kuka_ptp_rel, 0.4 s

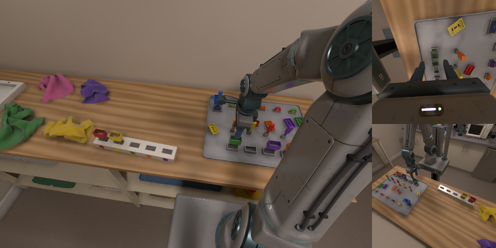R joints 15 13 19 129 -6 39 -80, 428 19 1009, 0 1 -100, 100 -2 0, 48. Torso joints 569. Base. Camera -2 161 1573, 60 9 -79, 15 -99 0

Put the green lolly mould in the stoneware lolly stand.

PTP_REL {A1 -0.39, A2 2.93, A3 -1.05, A4 1.10, A5 -1.74, A6 -3.87, A7 0.84}
